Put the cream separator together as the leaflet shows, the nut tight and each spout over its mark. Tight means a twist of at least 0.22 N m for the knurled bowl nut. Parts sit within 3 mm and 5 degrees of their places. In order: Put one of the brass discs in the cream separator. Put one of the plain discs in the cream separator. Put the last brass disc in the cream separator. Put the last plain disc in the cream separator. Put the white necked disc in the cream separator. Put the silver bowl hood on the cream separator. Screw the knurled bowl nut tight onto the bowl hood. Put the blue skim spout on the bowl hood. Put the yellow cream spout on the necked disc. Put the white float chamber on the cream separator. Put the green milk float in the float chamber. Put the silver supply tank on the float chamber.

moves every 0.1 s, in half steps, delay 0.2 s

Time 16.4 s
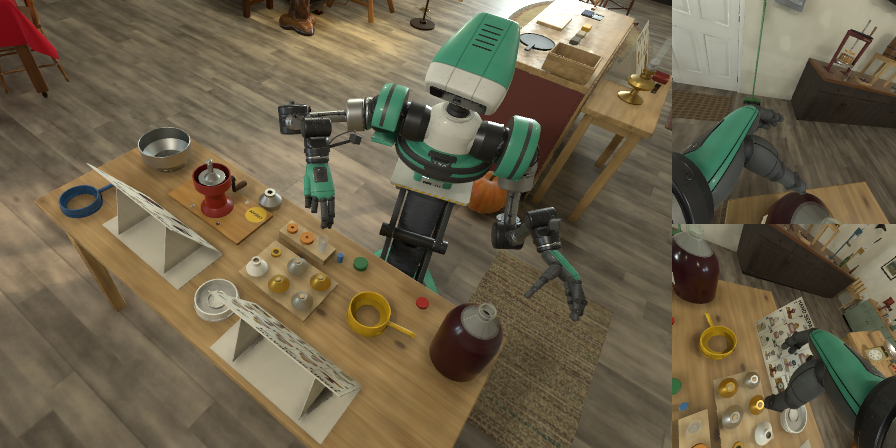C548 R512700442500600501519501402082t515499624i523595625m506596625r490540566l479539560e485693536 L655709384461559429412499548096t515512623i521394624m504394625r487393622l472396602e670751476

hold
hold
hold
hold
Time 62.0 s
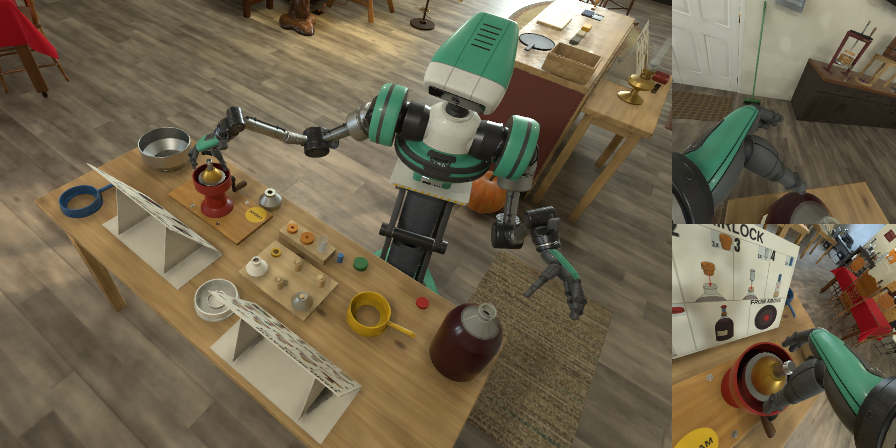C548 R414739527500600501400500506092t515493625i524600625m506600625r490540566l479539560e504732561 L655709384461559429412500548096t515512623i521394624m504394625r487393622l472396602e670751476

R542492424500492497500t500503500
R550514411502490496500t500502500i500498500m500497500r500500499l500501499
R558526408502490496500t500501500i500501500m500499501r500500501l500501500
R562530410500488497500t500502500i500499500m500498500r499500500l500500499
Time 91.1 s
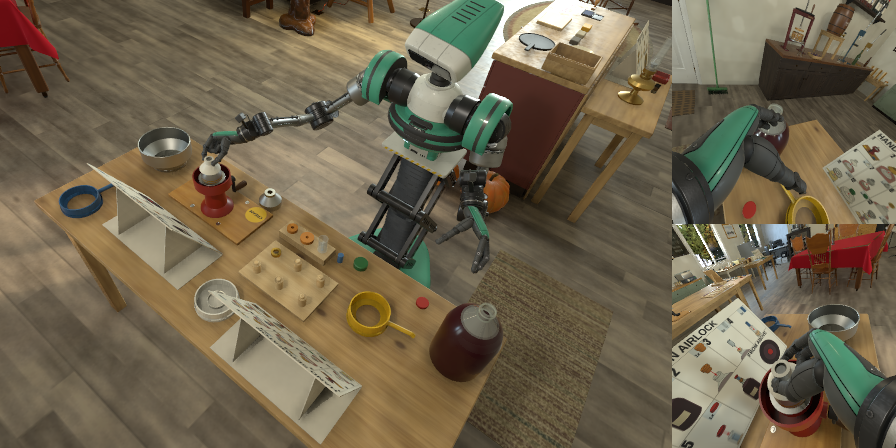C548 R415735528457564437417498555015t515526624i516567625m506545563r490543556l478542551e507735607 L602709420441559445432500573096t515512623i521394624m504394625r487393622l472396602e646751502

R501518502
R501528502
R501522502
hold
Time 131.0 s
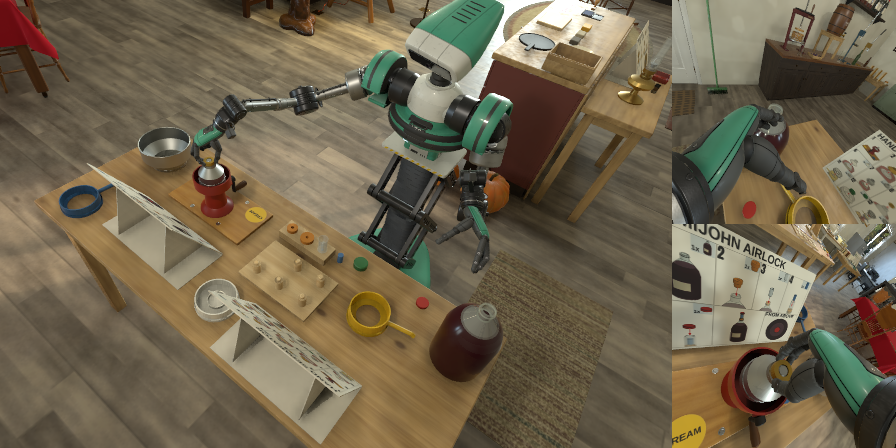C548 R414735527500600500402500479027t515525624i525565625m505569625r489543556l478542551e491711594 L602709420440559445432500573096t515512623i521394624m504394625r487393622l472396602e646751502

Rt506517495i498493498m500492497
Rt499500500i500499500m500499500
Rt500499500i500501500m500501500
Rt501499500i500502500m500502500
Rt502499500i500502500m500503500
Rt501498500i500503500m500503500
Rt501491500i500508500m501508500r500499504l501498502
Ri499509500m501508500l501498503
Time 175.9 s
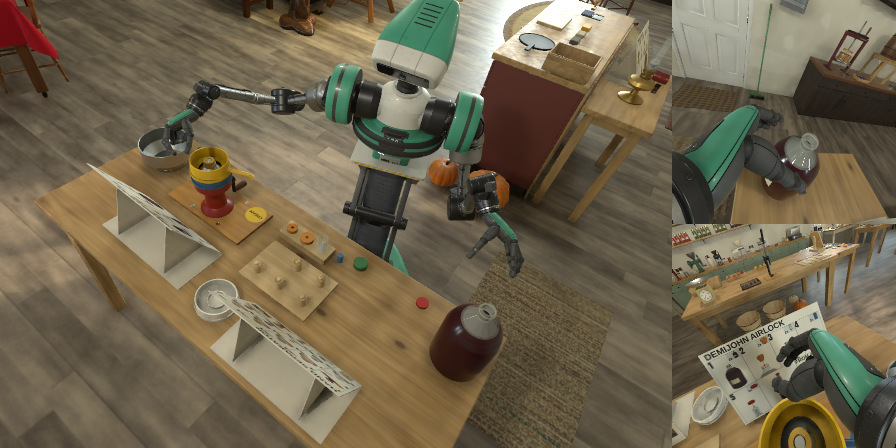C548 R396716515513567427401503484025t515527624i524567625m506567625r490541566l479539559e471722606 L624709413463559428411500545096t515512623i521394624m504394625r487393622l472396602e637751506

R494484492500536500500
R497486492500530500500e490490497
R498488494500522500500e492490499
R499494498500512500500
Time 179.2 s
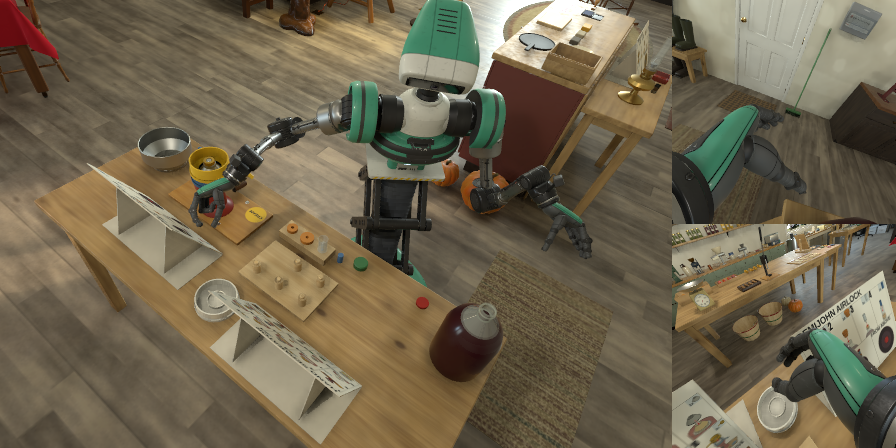C548 R430725446496566425400502507025t515527624i524567625m506567625r490541566l479539559e475723559 L682709428489559420401500513096t515512623i521394624m504394625r487393622l472396602e663751520

R498586490501540502500e501516463
R496584488500540500500e500514454
R495584489500542500500e505518448
R496584491500542500500e512524440
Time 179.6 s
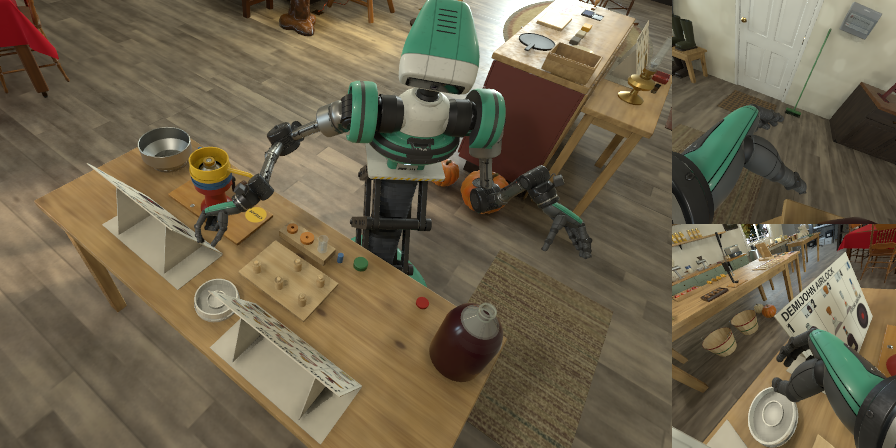C548 R429743444475566429406501534025t515527624i524567625m506567625r490541566l479539559e476727554 L682709428489559420401500513096t515512623i521394624m504394625r487393622l472396602e663751520

R496584491500540500500e519528436
R496584491500540500500e526532433
R495578489500538500500
R499566491500530500500
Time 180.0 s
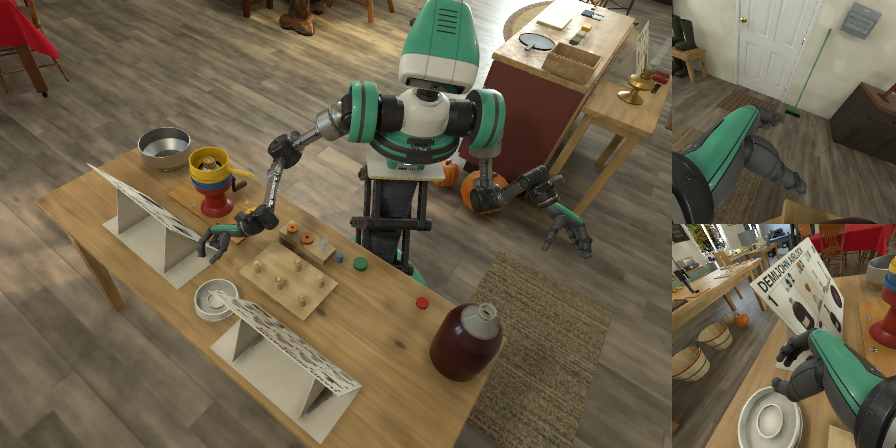C548 R427760442455566439420501560025t515527624i524567625m506567625r490541566l479539559e478731542 L682709428489559420401500513096t515512623i521394624m504394625r487393622l472396602e663751520

R500548493500522500500
R500526497500512500500
hold
hold
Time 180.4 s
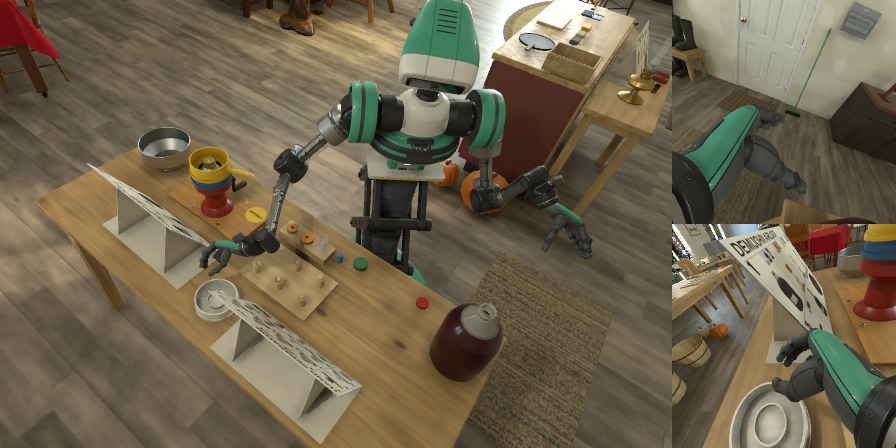C548 R426772441444565449433500575025t515527624i524567625m506567625r490541566l479539559e484737530 L682709428489559420401500513096t515512623i521394624m504394625r487393622l472396602e663751520

R500498500500500500500
hold
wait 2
R494520495
R488542486502500499500
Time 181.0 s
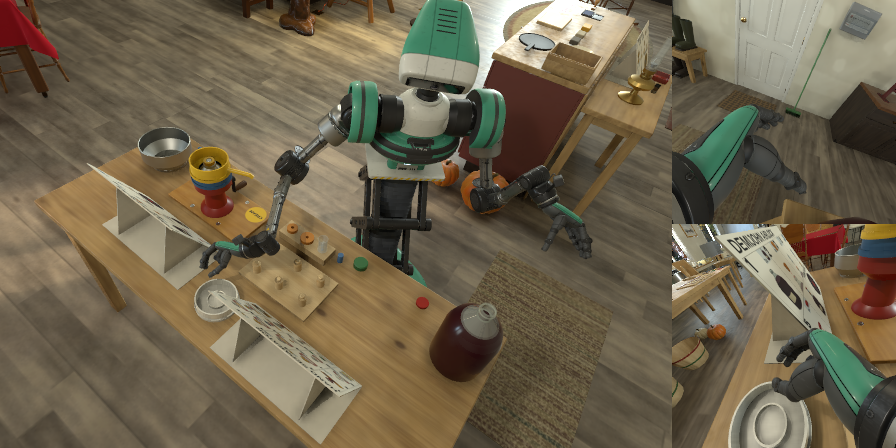C548 R426773441443565450434500575025t515527624i524567625m506567625r490541566l479539559e485737529 L682709428489559420401500513096t515512623i521394624m504394625r487393622l472396602e663751520

R487554485
R489550488
R494548495
R497540500
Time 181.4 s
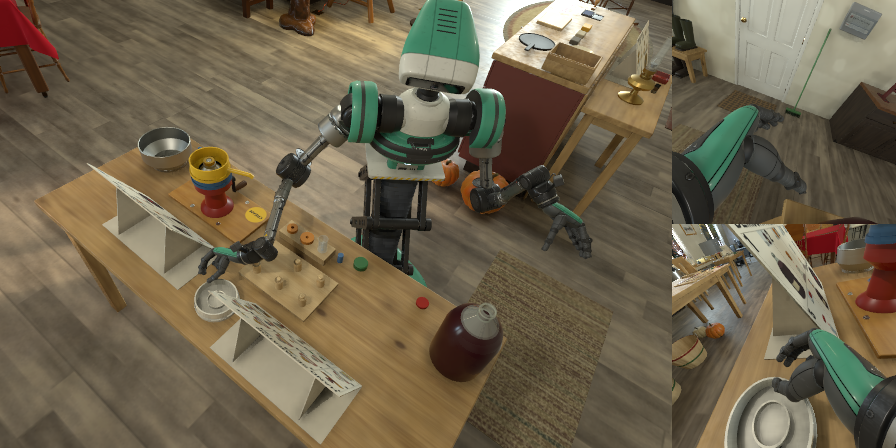C548 R424779439443566450434500575025t515527624i524567625m506567625r490541566l479539559e487738525 L682709428489559420401500513096t515512623i521394624m504394625r487393622l472396602e663751520

R501524502
hold
R500500500
Rt500503500i500498500m500497500
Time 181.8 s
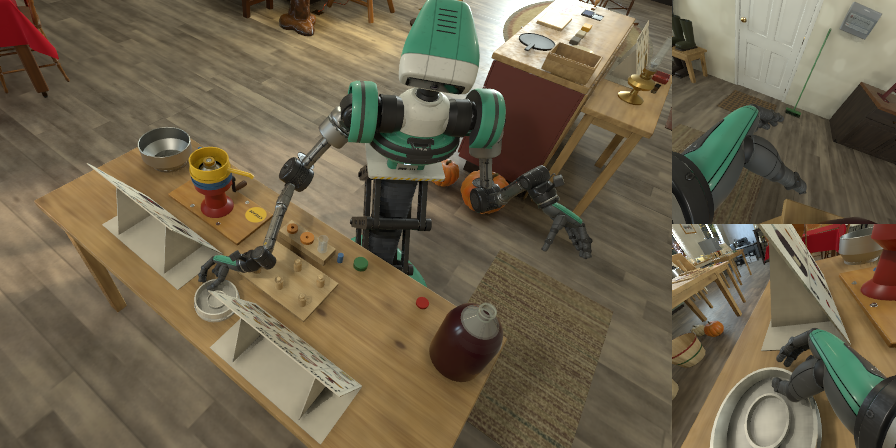C548 R423787438443566450434500575025t515527624i524567625m506567625r490541566l479539559e489740522 L682709428489559420401500513096t515512623i521394624m504394625r487393622l472396602e663751520

Rt500505500i500496500m500495500
Rt500505500m500495500
Rt500504500i500496500m500495500
Rt500504500i500496500m500495500
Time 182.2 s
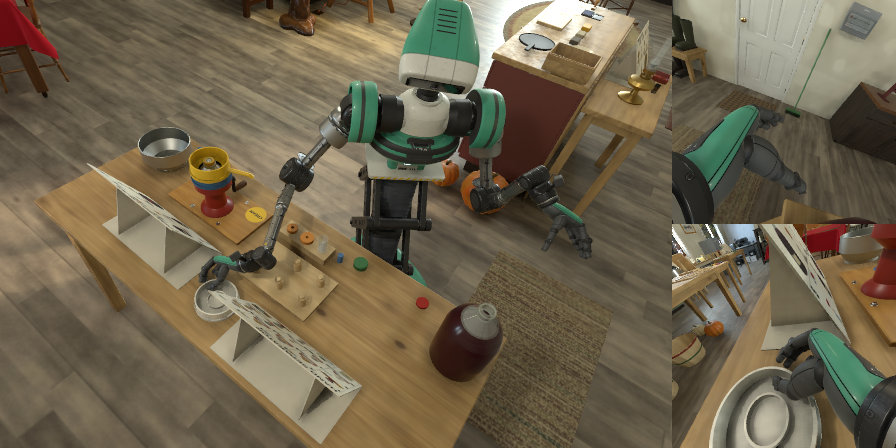C548 R423788438443566450434500575019t515530624i524564625m506563625r490541566l479539559e489740522 L682709428489559420401500513096t515512623i521394624m504394625r487393622l472396602e663751520

Rt500504500i500496500m500495500
Rt500504500i500496500m500495500
Rt500504500i500496500m500495500
Rt500504500i500496500m500495500
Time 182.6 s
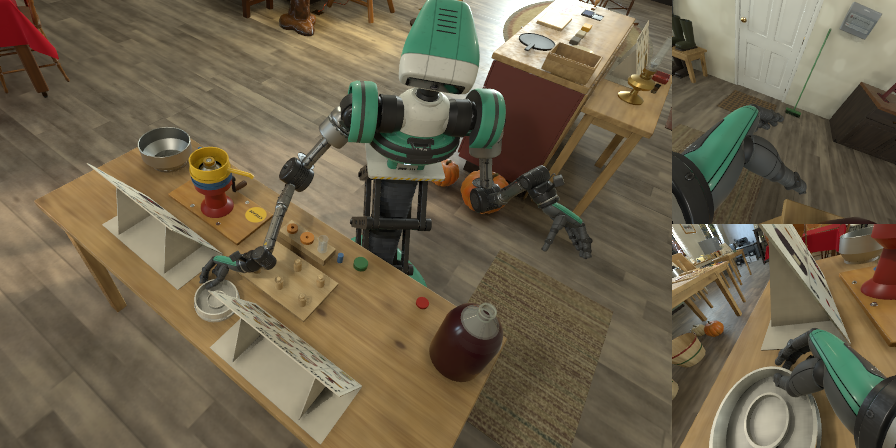C548 R423788438443566450434500575008t515535624i524559625m506557625r490541566l479539559e489740522 L682709428489559420401500513096t515512623i521394624m504394625r487393622l472396602e663751520

Rt500504500i500495500m500496500
Rt500499500i500495500m500499500
Rt500501499m500498499
Rt501513495i499496498m499493496r500500499l500500499
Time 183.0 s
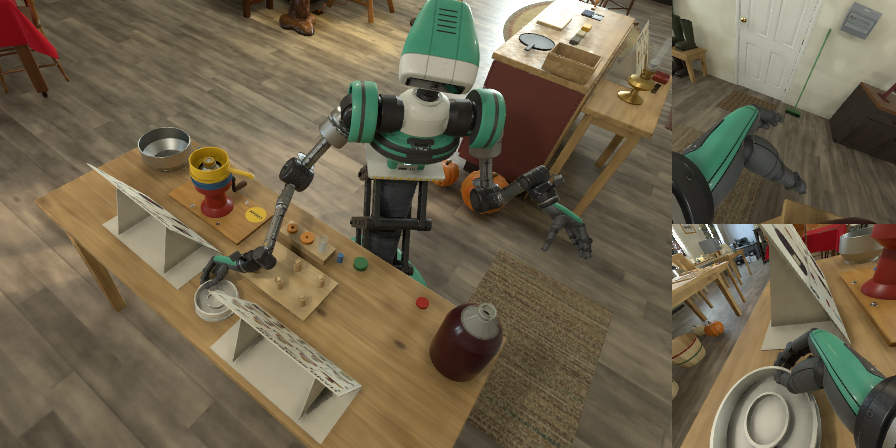C548 R423787438443566450434500575001t515538625i524554625m507553626r490541566l479539559e489740522 L682709428489559420401500513096t515512623i521394624m504394625r487393622l472396602e663751520

Rt503526490i497492496m499488494r500500497l500500497
Rt504533484i496488493m498485491l501500497
R500496500t504531485r500500497e493494500
R500478500i498487493m497484490r500500497l501501497
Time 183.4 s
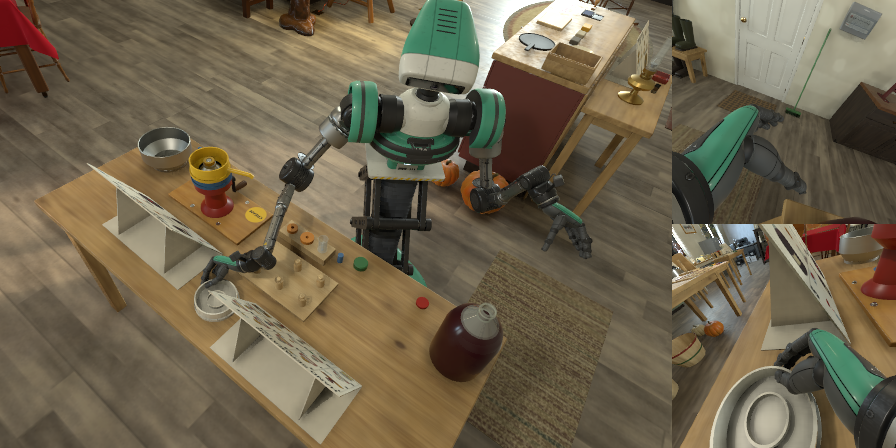C548 R423788438443566450434500575000t515540624i523552625m507552625r490540564l479539558e489740522 L682709428489559420401500513096t515512623i521394624m504394625r487393622l472396602e663751520

R500458500i499487494m497484491
R500444500r500500497l500500498
R500434500500498500500i497488495r500500497l500500498
R498422501500488500500
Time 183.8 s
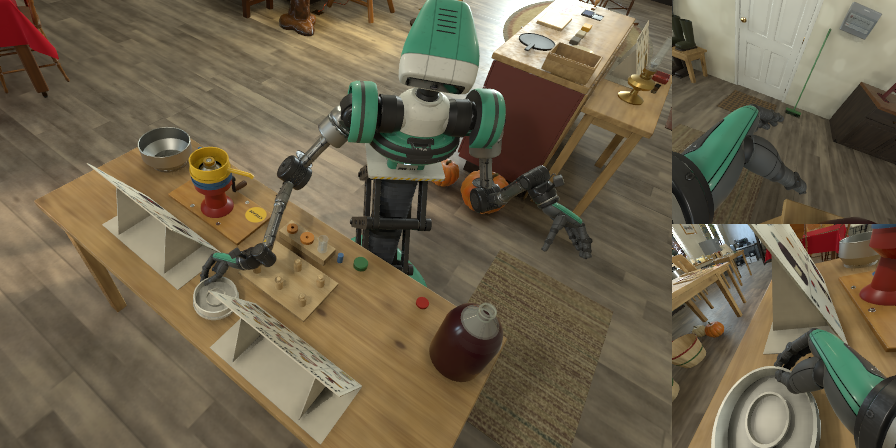C548 R423782438443566450434500575000t514540624i524552624m506552625r490540561l479540554e487738523 L682709428489559420401500513096t515512623i521394624m504394625r487393622l472396602e663751520

R495410503500478500500e458472549
R493398505499470498500r499501498l500501499e451462559
R492390503499466498500e454456559
R494386502499464498500e461456556
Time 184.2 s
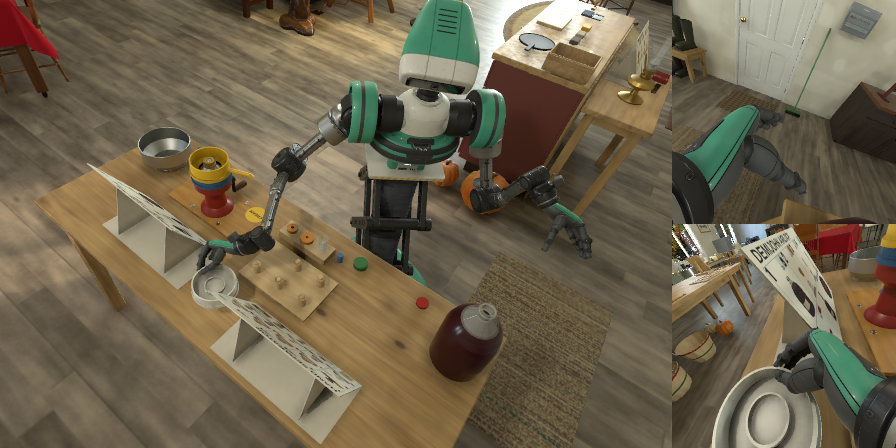C548 R423763438451566443425500566000t514540624i524551624m505552625r490541558l479540552e479733532 L682709428489559420401500514096t515512623i521394624m504394625r487393622l472396602e663751520

R496386501497464500500r500501499l500501499e468460549
R496388501499464498500e478468542
R494388502499464498500e484474533
R492388503499464498500r500502499e487476526
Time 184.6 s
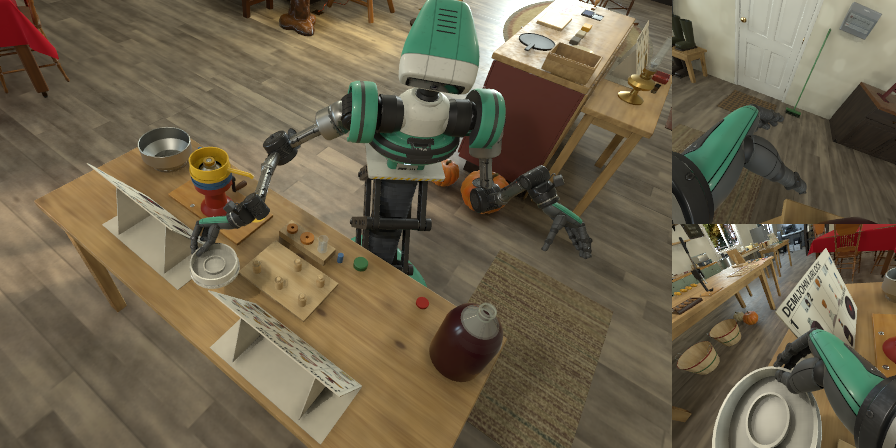C548 R422743438465566433412501547000t514540624i524551624m505552625r490542557l478541551e474726540 L682709428489559420401500513096t515512623i521394624m504394625r487393622l472396602e663751520

R492390503499464498500e487478516
R492390503497464500500e487478506
R494398502499468498500
R496416501499474498500
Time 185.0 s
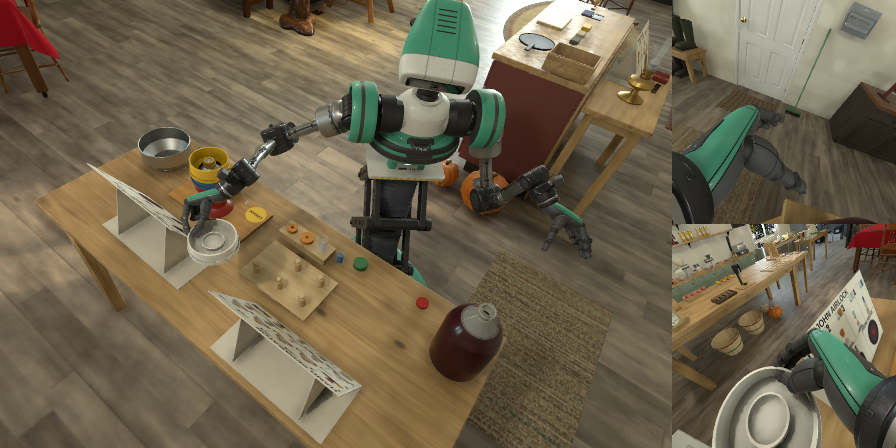C548 R422718438487566426402503520000t514540624i524551624m505552625r490543556l478542551e470720546 L682709428489559420401500513096t515512623i521394624m504394625r487393622l472396602e663751520

R496438501499480498500
R496468501
R498488501
hold
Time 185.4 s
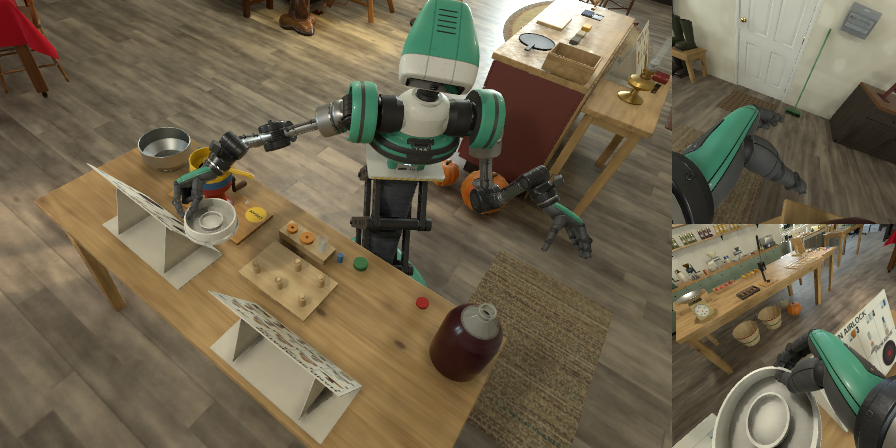C548 R421705438498566424400504506000t514540624i524551624m505552625r490543556l478542551e469717545 L682709428489559420401500513096t515512623i521394624m504394625r487393622l472396602e663751520

hold
B499500499
B494501491
B485501476
B474502458
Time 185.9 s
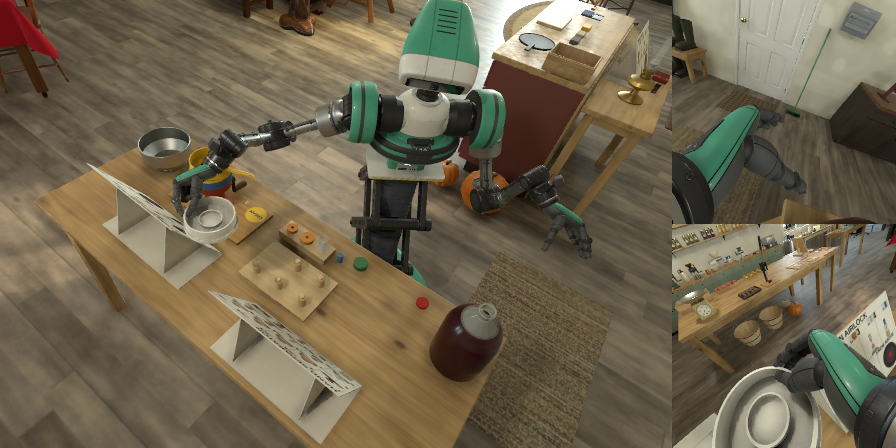C548 R421705439498565424400504506000t514540624i524551624m505552625r490543556l478542551e468717544 L682709428489559420401500514096t515512623i521394624m504394625r487393622l472396602e663751520

B465504444
R499494513497498500500 B458505434
R503494508 B456505430
B457505431
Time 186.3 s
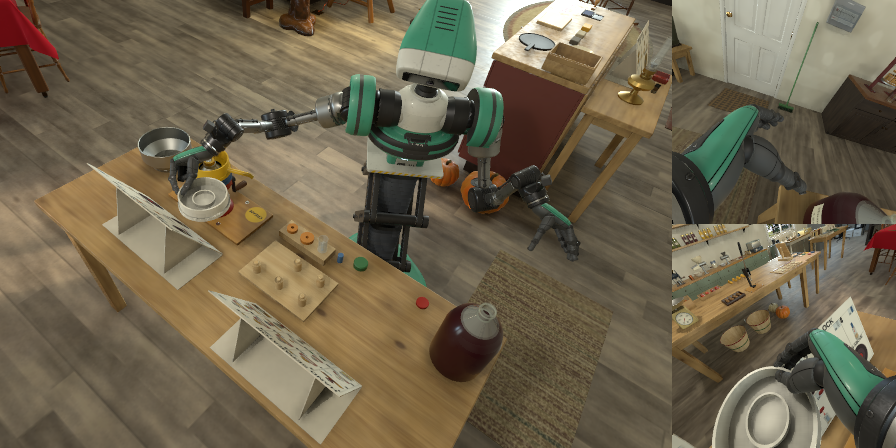C548 R411706465490566425401504517000t514540624i524551624m505552625r490543556l478542551e469717566 L669709427481559422403500524096t515512623i521394624m504394625r487393622l472396602e660751521

B462505439
B469503451
B479502466
hold
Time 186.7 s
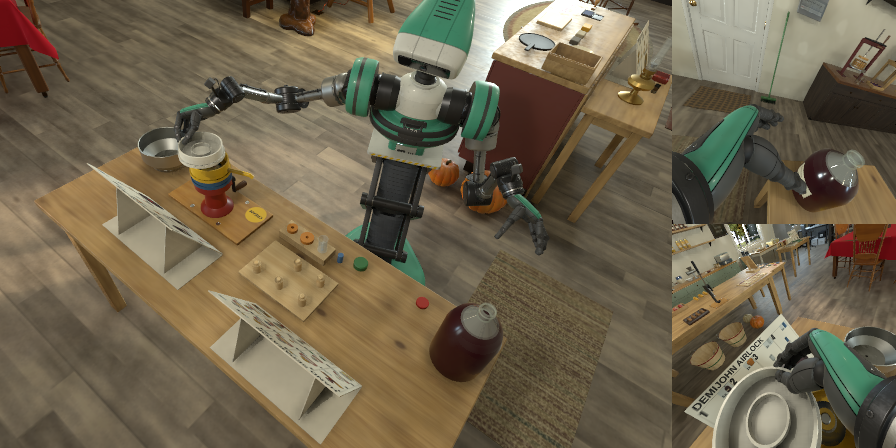C548 R400705524475565428407504535000t514540624i524551624m505552625r490543556l478542551e479717613 L645709434465559427410500543096t515512623i521394624m504394625r487393622l472396602e655751526

hold
hold
Rt506531485i496488494
hold
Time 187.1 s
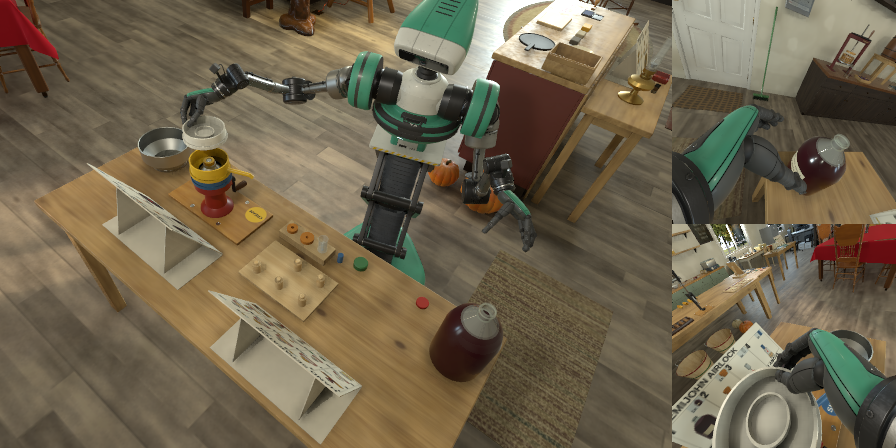C548 R400705536472565429408504539000t514540624i524551624m505552625r490543556l478542551e481717618 L640709435462559428412500547096t515512623i521394624m504394625r487393622l472396602e655751527

hold
R501522502
R499546496
R501558494
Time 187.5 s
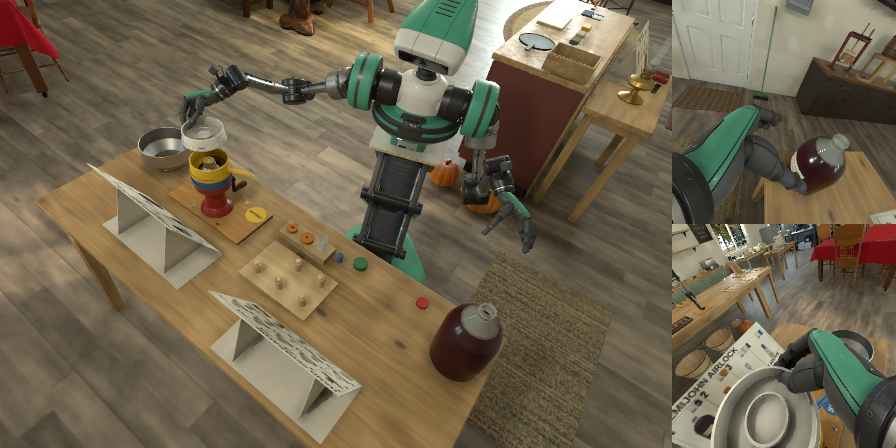C548 R399705536472565429408504540000t514540624i521552625m505552625r490543556l478542551e481717618 L640709435462559429412500547096t515512623i521394624m504394625r487393622l472396602e655751527

R500550497
R500530500
R501510502
hold
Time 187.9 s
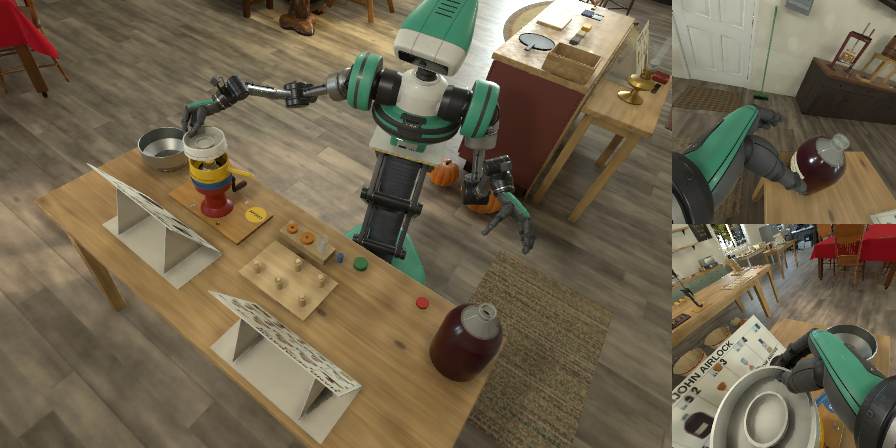C548 R399715534472565429408504539000t514540624i521552625m505552625r490543556l478542551e484721619 L640709435462559429412500547096t515512623i521394624m504394625r487393622l472396602e655751527

hold
hold
hold
hold
Rt505530485
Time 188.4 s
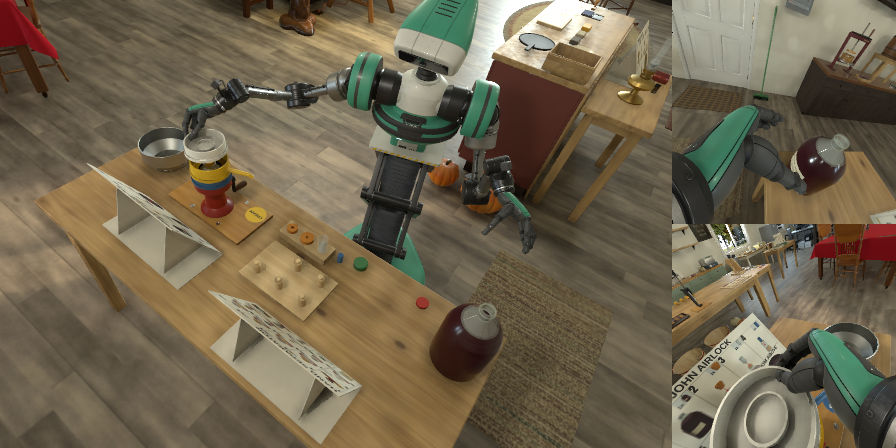C548 R399716535472565429408504539000t514540624i521552625m505552625r490543556l478542551e484722619 L640709435462559429412500547096t515512623i521394624m504394625r487393622l472396602e655751527

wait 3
R500510503499500498500
R499522506
R499530506498500497500e511510509
R499530506498500497500e509506509
R499530506498500497500
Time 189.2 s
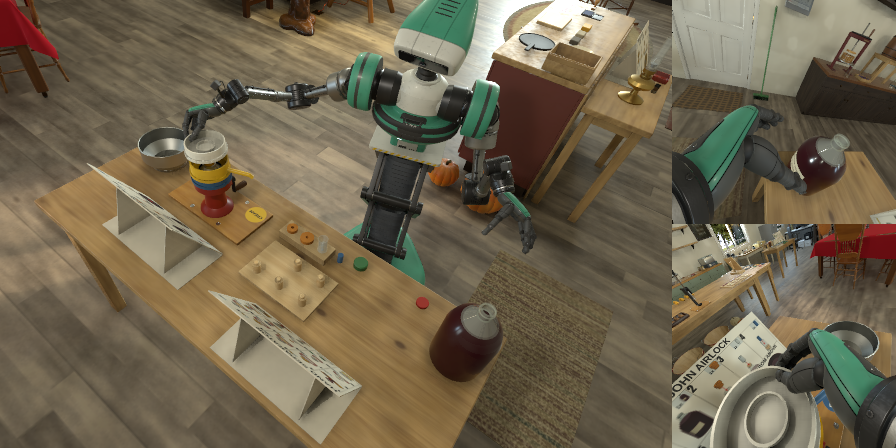C548 R399718535473565429408505539000t514540624i521552625m505552625r490543556l478542551e485723619 L640709435462559429412500547096t515512623i521394624m504394625r487393622l472396602e655751527

R499528506498500497500
R500522503t504530485i499487494
R500518500
R503514500
